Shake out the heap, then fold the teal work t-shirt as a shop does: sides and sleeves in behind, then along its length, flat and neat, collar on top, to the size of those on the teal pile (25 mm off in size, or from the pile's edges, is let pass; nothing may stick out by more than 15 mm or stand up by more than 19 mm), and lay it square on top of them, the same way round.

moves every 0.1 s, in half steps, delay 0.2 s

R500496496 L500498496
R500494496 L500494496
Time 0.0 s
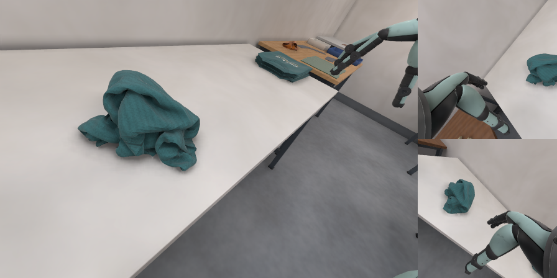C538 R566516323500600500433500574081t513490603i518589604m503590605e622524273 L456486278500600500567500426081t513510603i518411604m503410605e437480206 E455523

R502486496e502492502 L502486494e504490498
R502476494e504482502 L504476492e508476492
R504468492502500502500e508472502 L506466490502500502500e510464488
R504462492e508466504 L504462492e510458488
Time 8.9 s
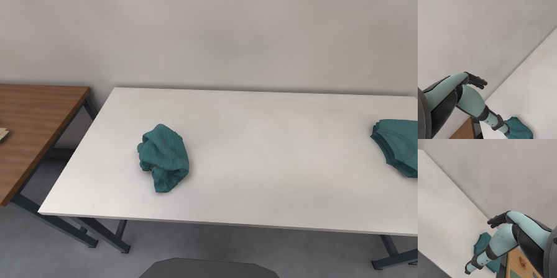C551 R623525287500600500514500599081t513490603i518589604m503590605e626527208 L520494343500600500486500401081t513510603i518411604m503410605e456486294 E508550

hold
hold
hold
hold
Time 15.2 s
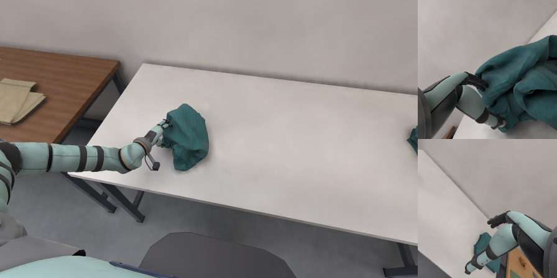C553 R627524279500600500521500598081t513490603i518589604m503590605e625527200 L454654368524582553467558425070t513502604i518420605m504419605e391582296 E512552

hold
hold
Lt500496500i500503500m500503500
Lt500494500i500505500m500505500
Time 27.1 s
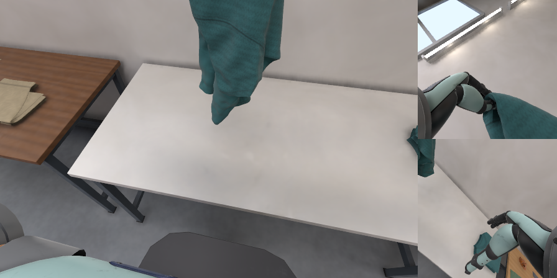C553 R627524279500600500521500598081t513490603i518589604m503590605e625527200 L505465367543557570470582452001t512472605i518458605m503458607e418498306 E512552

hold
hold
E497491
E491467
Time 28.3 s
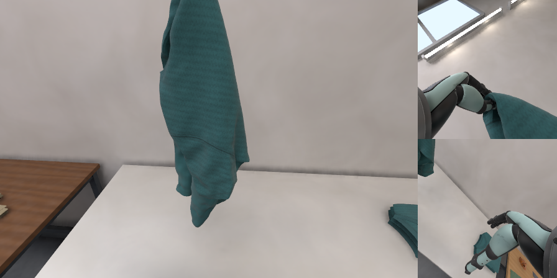C527 R620534290500600500509500600081t513490603i518589604m503590605e627537211 L488475362535557575476582449001t512472605i518458605m503458607e409508292 E505526

hold
hold
hold
hold
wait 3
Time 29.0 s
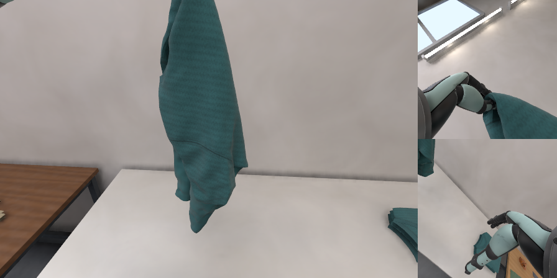C527 R620534290500600500509500600081t513490603i518589604m503590605e627537211 L488475362535557575476582448001t512472605i518458605m503458607e409508291 E505526

hold
hold
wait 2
E500486
E500462
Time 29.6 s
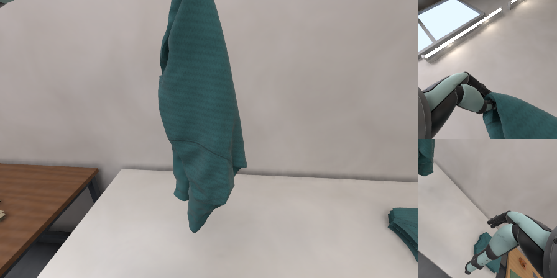C527 R620534290500600500509500600081t513490603i518589604m503590605e627537211 L488475362535557575476582448001t512472605i518458605m503458607e409508291 E505526

E500439
E500432
E500447
hold
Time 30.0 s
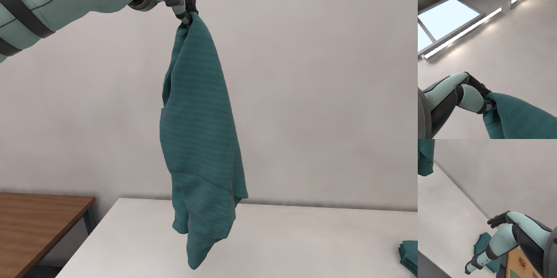C517 R620538289500600500509500600081t513490603i518589604m503590605e627541211 L488479362535557575476582448001t512472605i518458605m503458607e409512291 E505516

hold
hold
hold
hold
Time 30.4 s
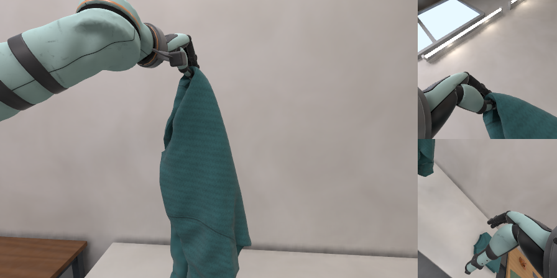C509 R620542289500600500509500600081t513490603i518589604m503590605e627545211 L488483362535557575476582448001t512472605i518458605m503458607e409516291 E505508

hold
L500496498500498504500
L506498498499494510500
L512498499497490518500
L514496501497486524500
L518498501499484524500
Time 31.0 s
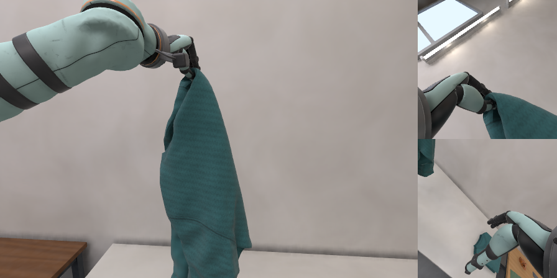C509 R620542289500600500509500600081t513490603i518589604m503590605e628545211 L489483362529559575473580447001t512472605i518458605m503458607e413514291 E505508

L518498501499486524500
L516498501499486526500
L514498501499486526500
L514498503499484524500e548478495
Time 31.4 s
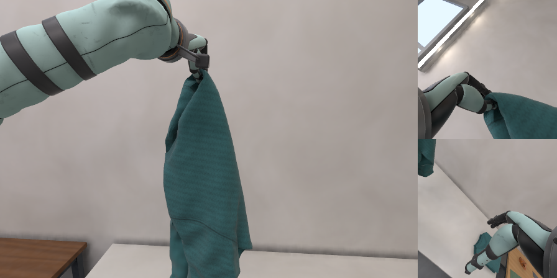C509 R620542289500600500509500600081t513490603i518589604m503590605e627545211 L493484363509564577464574443001t512472605i518458605m503458607e422509291 E505508

L516498503499484524500
L518498501497486526500
L518500501497486526500
L516500501499486524500
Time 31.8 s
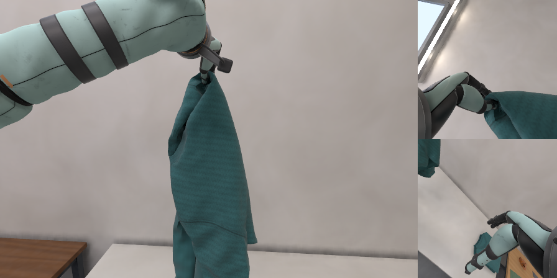C509 R620542289500600500509500600081t513490603i518589604m503590605e627545211 L496484364487564576457565438001t512472605i518459605m503458607e433505290 E505508

L514500503499484524500
L516498503499484526500
L516500503499486526500
L516500503499486526500
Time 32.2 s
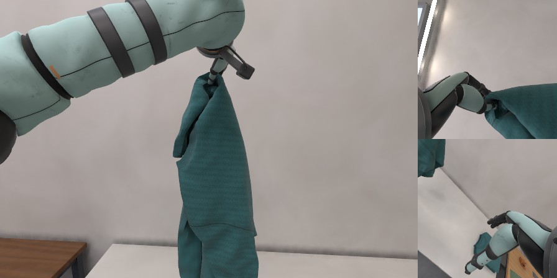C509 R620542289500600500509500600081t513490603i518589604m503590605e627545211 L500485365467560572453556432001t512472605i518459605m503458607e445504288 E505508

L516500503499486524500
L512500501499490520500
L506498498499492514500
L500498498
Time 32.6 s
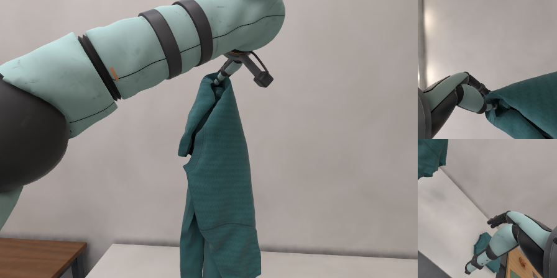C509 R620542289500600500509500600081t513490603i518589604m503590605e627545211 L504485366449553568450546426001t513472605i518459605m503458607e458506287 E505508

hold
L494496496502500500500
hold
hold
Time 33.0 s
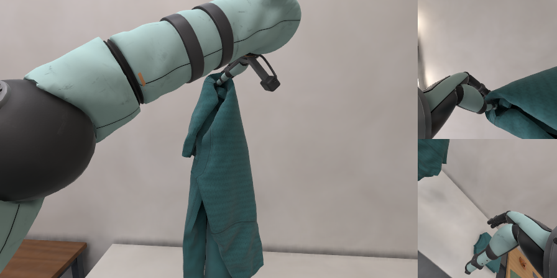C509 R619542289500600500509500600081t513490603i518589604m503590605e627545211 L504486367445551566450543425001t513472605i518459605m503458607e460506286 E505508

hold
E500502
E497515
E494534
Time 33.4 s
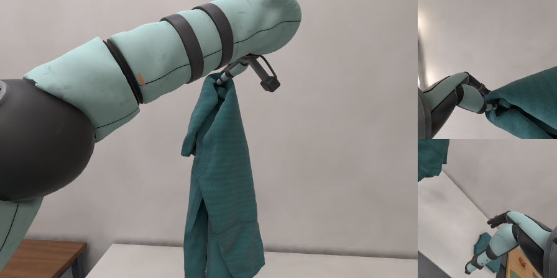C509 R620542289500600500509500600081t513490603i518589604m503590605e627545211 L504485367445550566450544425001t513472605i518459605m503458607e460506286 E505508

E491546
E493539
hold
hold
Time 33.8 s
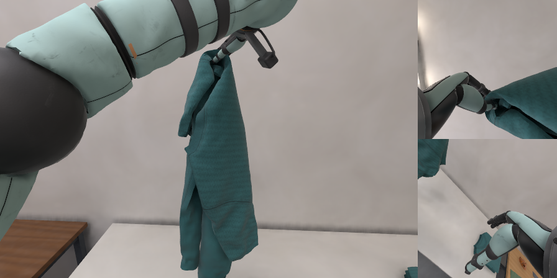C517 R618538292500600500506500600081t513490603i518589604m503590605e627541214 L501482367443550565452544424001t513472605i518459605m503458607e458503285 E504516

hold
hold
hold
hold
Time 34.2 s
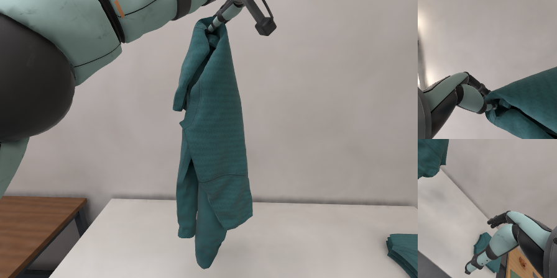C520 R617537293500600500505500600081t513490603i518589604m503590605e627540215 L499481367442550564453544424001t513472605i518459605m503458607e458502285 E503519

hold
hold
hold
hold
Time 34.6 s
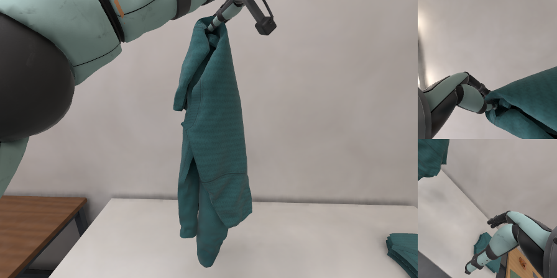C520 R617537293500600500505500600081t513490603i518589604m503590605e627540215 L499481367442550564453544424001t513472605i518459605m503458607e458502285 E503519

hold
hold
hold
hold
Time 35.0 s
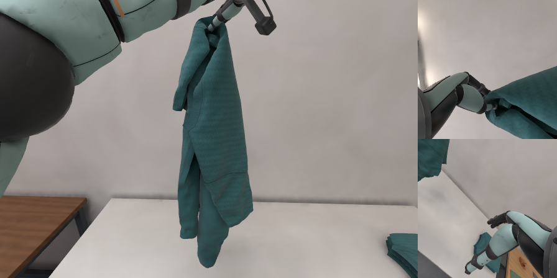C520 R617537293500600500505500600081t513490603i518589604m503590605e627540215 L499481367442550564453544424001t513472605i518459605m503458607e458502285 E503519

hold
hold
hold
hold
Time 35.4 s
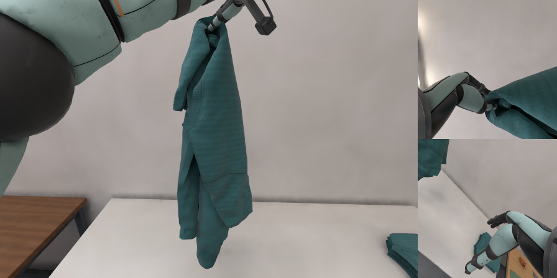C520 R617537293500600500505500600081t513490603i518589604m503590605e627540215 L499481367442550564453544424001t513472605i518459605m503458607e458502285 E503519

hold
hold
hold
hold
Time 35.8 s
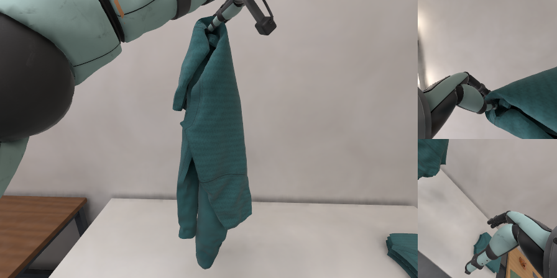C520 R617537293500600500505500600081t513490603i518589604m503590605e627540215 L499481367442550564453544424001t513472605i518459605m503458607e458502285 E503519

hold
hold
hold
hold
hold
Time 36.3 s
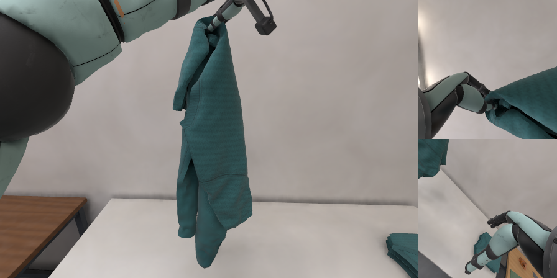C520 R617537293500600500505500600081t513490603i518589604m503590605e627540215 L499481367442550564453544424001t513472605i518459605m503458607e458502285 E503519

hold
hold
hold
hold
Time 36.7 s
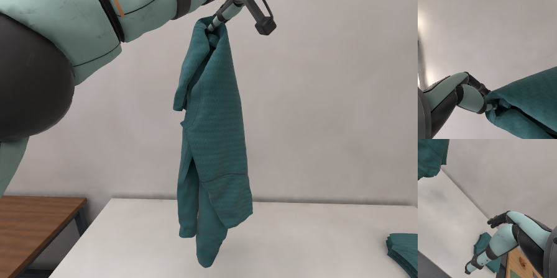C520 R617537293500600500505500600081t513490603i518589604m503590605e627540215 L499481367442550564453544424001t513472605i518459605m503458607e458502285 E503519

hold
hold
hold
hold
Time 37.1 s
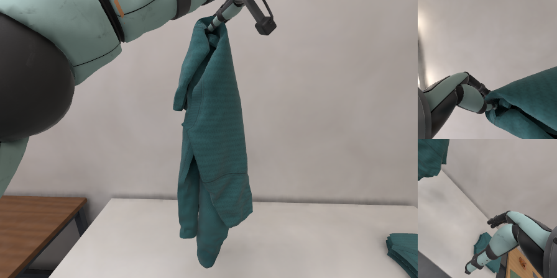C520 R617537293500600500505500600081t513490603i518589604m503590605e627540215 L499481367442550564453544424001t513472605i518459605m503458607e458502285 E503519

hold
L498502496506496500500
L498508494512492499500
L498514492518490495500
L498520492524488493500
L500522492526486493500
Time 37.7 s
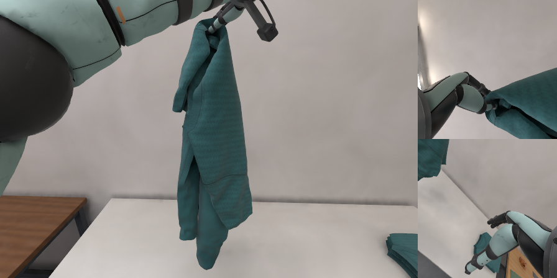C520 R617537293500600500505500600081t513490603i518589604m503590605e627540215 L500482366440547565456549425001t513472605i518459605m503458607e456502286 E503519

L500520492526484493500e510504503
L502520492526484493500e516506501
L502520492526484493500
L500522492526484493500
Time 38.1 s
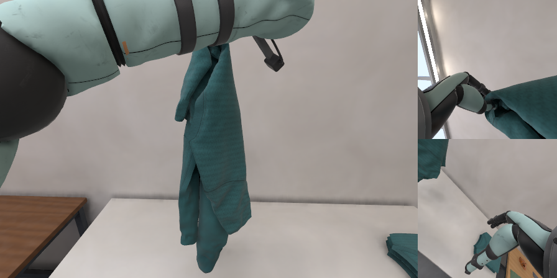C520 R617537293500600500505500600081t513490603i518589604m503590605e628540215 L500487366436539567466564431001t512472605i518459605m503458607e455502287 E503519

L498522492526484493500
L498522494527484491500
L500522494526484493500
L500520492526484493500
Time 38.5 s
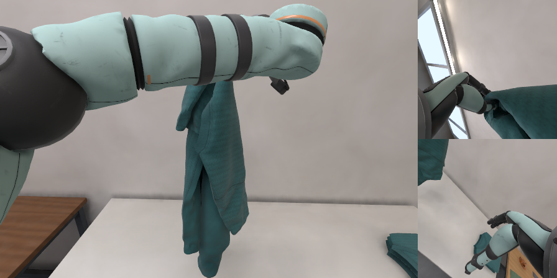C520 R617537293500600500505500600081t513490603i518589604m503590605e627540215 L500492365431529566478579442001t512472605i518459605m503458607e459505288 E503519

L500520492528484494500
L500520492528484494500
L500520492526484493500
L500516494520488495500
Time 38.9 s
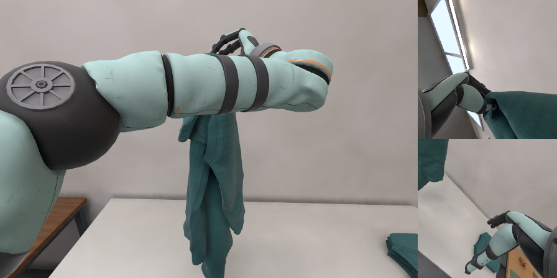C520 R617537293500600500505500600081t513490603i518589604m503590605e627540215 L501497363424520562491591460001t511472605i518459605m503458607e466513292 E503519

L498510494514492497500
L496504494508494498500e518510497
hold
hold
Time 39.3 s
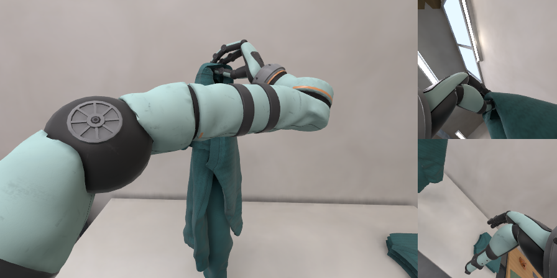C520 R617537293500600500505500600081t513490603i518589604m503590605e627540215 L501501363420515558498596472001t511472605i518459605m503458607e471518292 E503519

hold
hold
hold
hold
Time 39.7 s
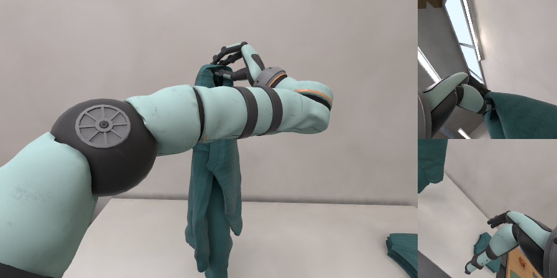C520 R617537293500600500505500600081t513490603i518589604m503590605e627540215 L501501363419515557498596472001t511472605i518459605m503458607e471518292 E503519

E497509
E491526
E487538
E488534
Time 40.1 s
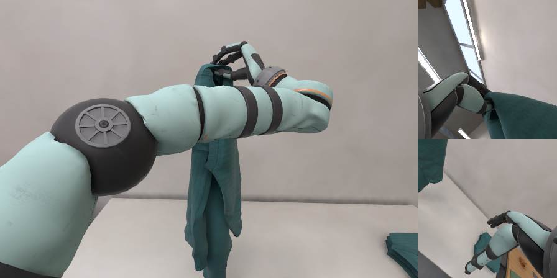C521 R617537294500600500505500600081t513490603i518589604m503590605e627540216 L501501363419515557498596472001t511472605i518459605m503458607e471518292 E503519

hold
hold
hold
hold
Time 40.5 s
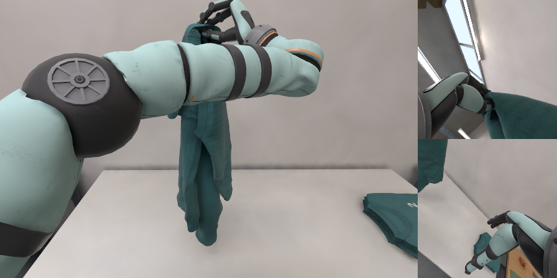C529 R613533300500600500500500600081t513490603i518589604m503590605e628536223 L494497363417515553500596472001t511472605i518459605m503458607e468514291 E500528

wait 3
R498498496
R500500494500498498500
R506506492498496496500
R513512489498494494500
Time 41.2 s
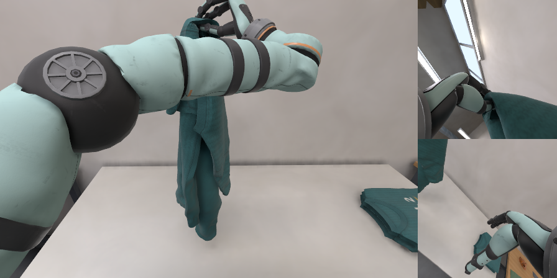C529 R613534300501600500499500600081t513490603i518589604m503590605e628536223 L494497363416515553500596472001t511472605i518459605m503458607e468514291 E500528

R517518485499490490500e506522494
R519526485497488488500e508532496
R521534485495484488500e508536496
R521542485495480486500e508542496
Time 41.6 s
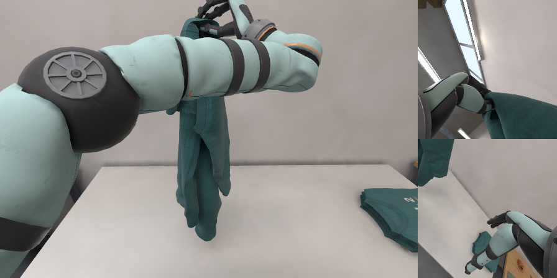C529 R617538298507600499493502600081t513490603i518589604m503590605e629539222 L494497363416515553500596472001t511472605i518459605m503458607e468514291 E500528

R521548487495474486500e508548498
R514556493493470486500e506550502
R506566498491464483500e505560512
R496572506493456484500e505568524
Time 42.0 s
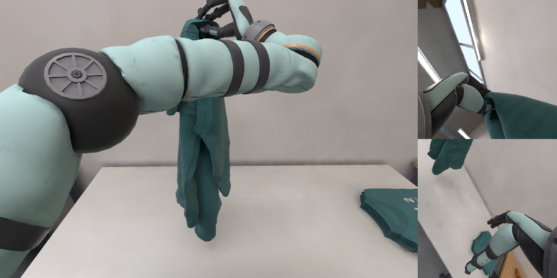C529 R622550296519598496474509596081t513490603i518589604m503590605e630551221 L494497364416515553500596472001t511472605i518459605m503458607e468514291 E500528

R483572517495446484500e500570536 Le504500498
R466576528495438482500e493576552
R446572539497430480500e489572563
R423566550501422478500e480568579
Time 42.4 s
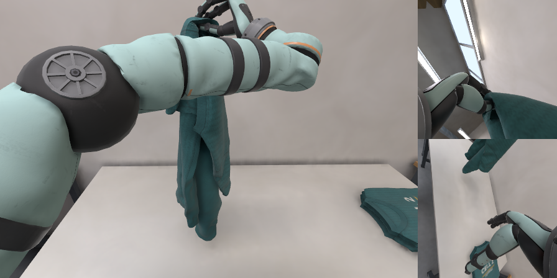C529 R620568300533594501440520578081t513490603i518589604m503590605e631567229 L494497363416515553500596472001t511472605i518459605m503458607e467514291 E500528

R403556557503412476500e471564593
R378540563508400472500e458552610 L494494496502500500500
R354530562514392467500e445542619
R333516555518384463500e435524625
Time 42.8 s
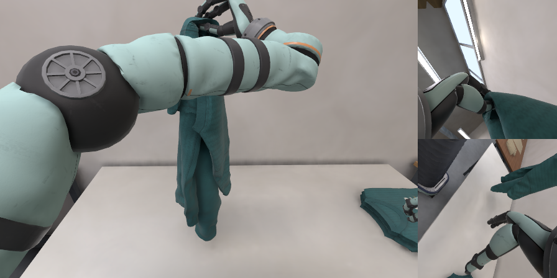C529 R604579313542588523412533533081t513490603i518589604m503590605e628577243 L494497363416515553500596472001t511472605i518459605m503458607e467514291 E500528

R320500540522376459500
R312486524525372453500
R311480506529372447500
R320480488531378442500e398452603
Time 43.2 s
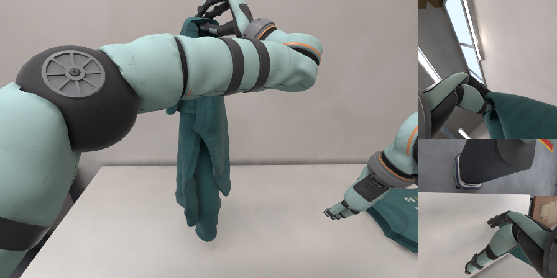C529 R562581328521568570440566455081t513490603i518589604m503590605e611578278 L494497363416515553500596473001t511472605i518459605m503458607e468514291 E500528

R337486477529392440500e399438587
R361494472529406438500e398432569 L498498494
R383502472530420436500e401430555
R403506475532432436500e402424539
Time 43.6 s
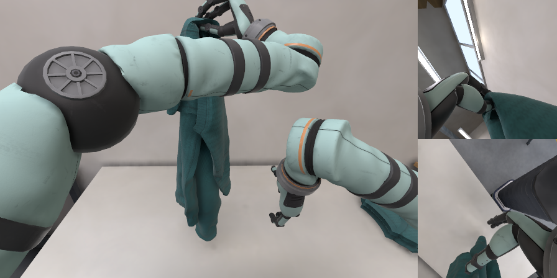C529 R529579328487552584513585449081t513490603i518589604m503590605e595568296 L494497363416515553500596473001t511472605i518459605m503458607e468514291 E500528

R423510480534442436500e405426525
R443508483534448434500e413428513
R458508490536454434500e416428501
R470500496536460434500e424426494
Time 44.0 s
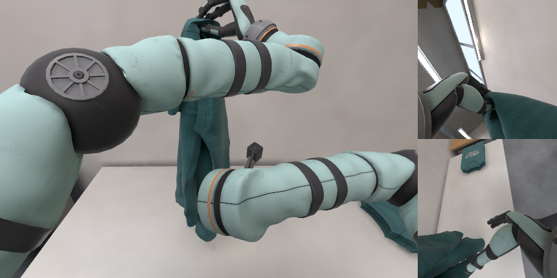C529 R507581325469545584578563495081t513490603i518589604m503590605e569546307 L494497363416515553500596473001t511472605i518459605m503458607e469514291 E500528

R484496503536466436500e433430486
R494492508535472438500e437438481
R499484512533478442500e445442477
R505478516531482446500e451448473
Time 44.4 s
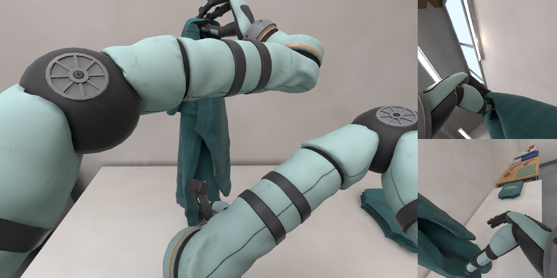C529 R503581326468539586595513530081t513490603i518589604m503590605e552529305 L494497363416515553500596473001t511472605i518459605m503458607e469514291 E500528

R509474517531486452500e457454474
R509472515528490457500e461460474
R509472515524492463500e471468476
R507474512520496467500
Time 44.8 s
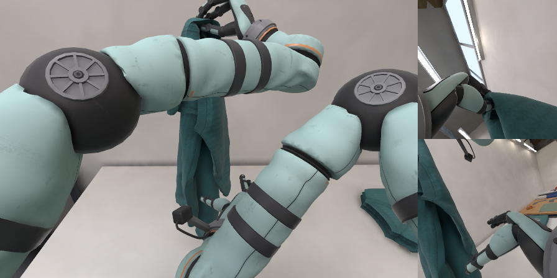C529 R505576331472532590587469538081t513490603i518589604m503590605e542518299 L494497363416515553500596473001t511472605i518459605m503458607e469514291 E500528

R508476508517498475500
R506480504513498483500
R504486502509500488500
R502492500
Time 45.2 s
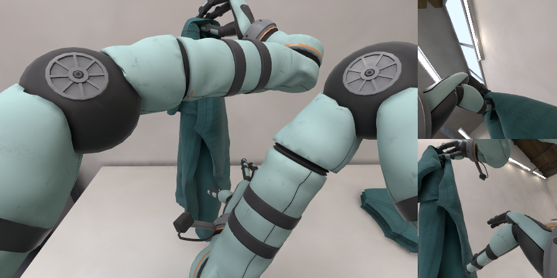C529 R507571333475527593578448536081t513490603i518589604m503590605e537514296 L494497363416515553500596473001t511472605i518459605m503458607e469514291 E500528

hold
R498496496500500500500
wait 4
R498496494
hold
